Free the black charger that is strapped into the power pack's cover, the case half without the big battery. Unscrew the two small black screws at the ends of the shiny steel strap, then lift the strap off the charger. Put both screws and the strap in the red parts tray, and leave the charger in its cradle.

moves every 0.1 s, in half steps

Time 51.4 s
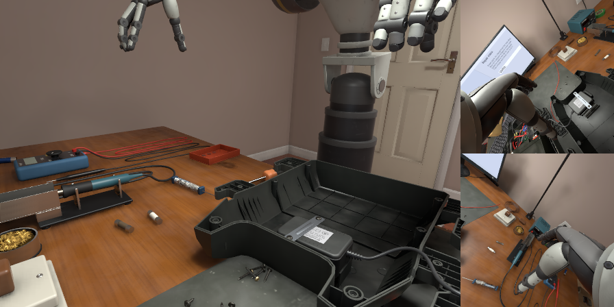C518 R467497384500600500422500437080t513490603i518589604m503590605r489590602l476588586e463436474 L542498324500600500578500563080t513510603i518411604m503410605r489410602l476412586e621502353

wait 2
Li501500500r500509501l500502501
Lm501500500r500536496l502520506
Li502500500m502500500r502554473l505545497
Lr502544457l506552473
Lr502520462l504533460
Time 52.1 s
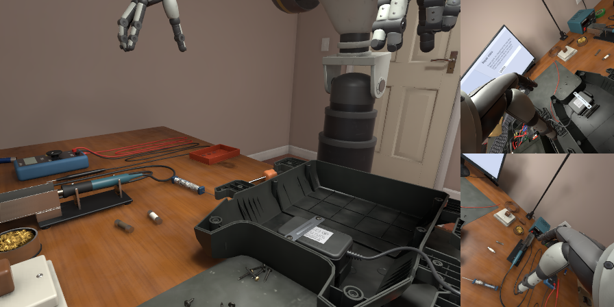C518 R467497384500600500422500437080t513490603i518589604m503590605r489590602l476588586e463436474 L542498324500600500578500563080t513510603i519411604m505411605r490457588l480446589e621502353

hold
Ll500500488
Li500501501r500500496l500499496
L493520523488518499500t500496501i500506501m500504500
L483552557472548498500t500493501i500510501m500507500
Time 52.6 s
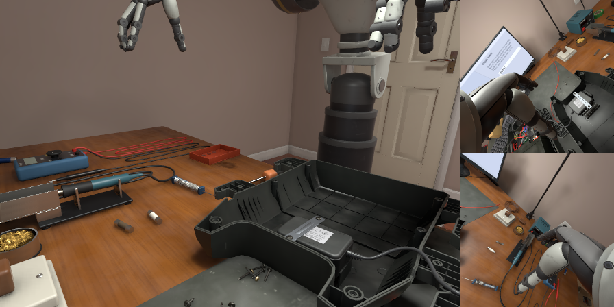C518 R467497384500600500422500437080t513490603i518589604m503590605r489590602l476588586e463436474 L541500326500600497581502559080t513510603i520414605m505411605r491467557l482467551e622503354

L474570575461566497500t500490501i500511500m500510500
L466572572457570498500t500490500m500511500
L459568568456570501500t500497500i500500499m500502500
L458566571455568504500t500485500i500504500m500507499r500499498l500500499
L463562580452566507500t500497500i500502500m500502500r500500499
